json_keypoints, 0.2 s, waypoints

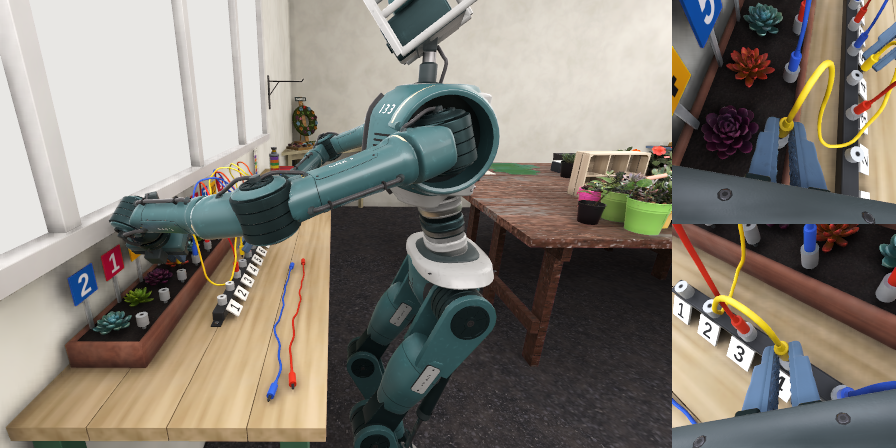R 474 -94 79, 51 50 -71, 70 -71 0, 11. L 595 58 117, 1 -71 -70, -100 0 -1, 11. Base. Camera 238 824 466, -2 -94 -33, -100 1 1
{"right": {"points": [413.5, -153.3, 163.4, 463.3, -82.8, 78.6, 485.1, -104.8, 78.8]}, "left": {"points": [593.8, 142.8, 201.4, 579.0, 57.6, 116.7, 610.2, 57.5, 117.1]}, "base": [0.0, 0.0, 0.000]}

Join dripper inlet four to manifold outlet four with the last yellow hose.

{"right": {"points": [413.7, -153.3, 147.3, 467.4, -86.6, 62.6, 481.5, -100.8, 62.7]}, "left": {"points": [592.4, 143.2, 183.4, 583.3, 57.9, 98.9, 603.3, 57.8, 99.1]}}
